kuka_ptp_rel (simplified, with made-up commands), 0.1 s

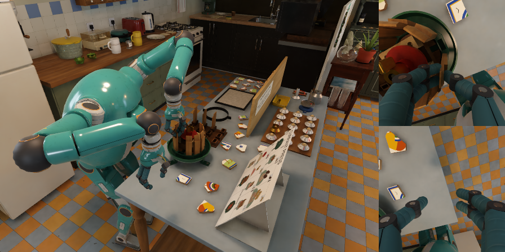R joints 92 105 -60 123 -71 91 -16, 375 -356 185, 1 0 -100, -52 -86 0, 45, tips 0 -32 145, 12 31 147, -12 31 147. L joints 143 33 -100 106 -59 67 -45, 361 -55 169, 3 3 -100, -72 -69 -4, 0, tips 0 9 144, 12 -8 146, -12 -8 146. Torso joints 436. Base. Camera 622 -883 803, -19 80 -57, 97 24 1

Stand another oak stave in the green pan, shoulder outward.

R: GRIP(45.1)
L: GRIP(6.8)
L: SET_thumb({thumb_x 0.0, thumb_y 2.6, thumb_z 0.2})
L: SET_index({index_x 0.0, index_y -2.2, index_z 0.2})
L: SET_middle({middle_x 0.0, middle_y -2.2, middle_z 0.2})
